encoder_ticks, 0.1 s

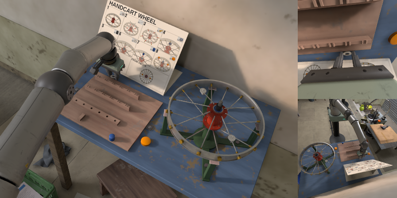R joints -15 82 -6 30 2 53 15, 807 177 13, 26 0 -96, 1 100 0, 27. Torso joints 546. Camera 37 -334 916, 61 26 -75, 48 -87 9
1872,2976,1981,2393,2076,2656,2215,27,546

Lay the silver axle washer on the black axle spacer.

1873,2912,1981,2482,2074,2627,2206,0,547
